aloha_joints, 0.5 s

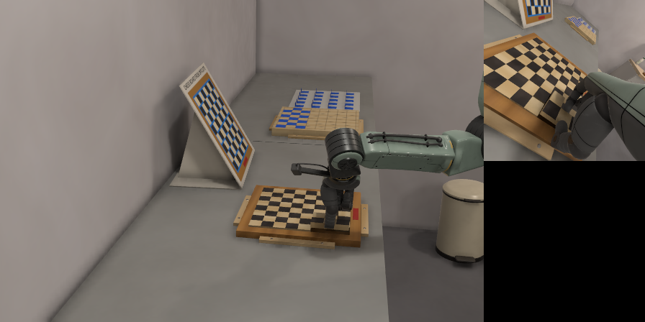R joints -53 -4 101 -37 -109 104, 375 182 38, 1 0 -100, 50 -86 1, 12, tips 24 34 129, 24 76 131, 8 54 76, -14 52 67. Torso joints 826. Base. Camera -308 1290 660, 62 -71 -34, -76 -66 0
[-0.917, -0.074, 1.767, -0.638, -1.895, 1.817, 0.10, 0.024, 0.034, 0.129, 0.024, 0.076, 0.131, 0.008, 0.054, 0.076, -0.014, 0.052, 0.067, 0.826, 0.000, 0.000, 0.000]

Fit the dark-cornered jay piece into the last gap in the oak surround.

[-0.925, -0.074, 1.753, -0.647, -1.889, 1.848, 0.00, 0.025, 0.050, 0.122, 0.026, 0.061, 0.124, 0.008, 0.053, 0.076, -0.014, 0.052, 0.067, 0.826, 0.000, 0.000, 0.000]
